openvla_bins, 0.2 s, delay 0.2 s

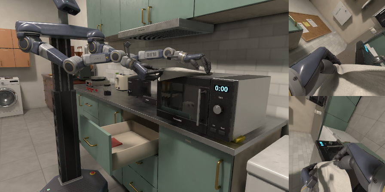R 81 -126 928, 98 1 21, 12 79 -60, 0, tips 13 43 125, 22 51 126, 4 50 127, -13 47 121, -27 49 109. L 325 -129 959, 54 83 -15, -64 51 58, 0, tips 12 -44 124, 22 -50 126, 3 -52 127, -13 -47 122, -28 -49 109. Camera 1271, 0 -98 -19

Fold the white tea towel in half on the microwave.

129 132 123 145 136 125 0 128 128 128 128 128 128 128 128 128 128 128 128 128 128 128 128 128 128 128 128 128 0 128 128 128 128 128 128 128 128 128 128 128 128 128 128 128
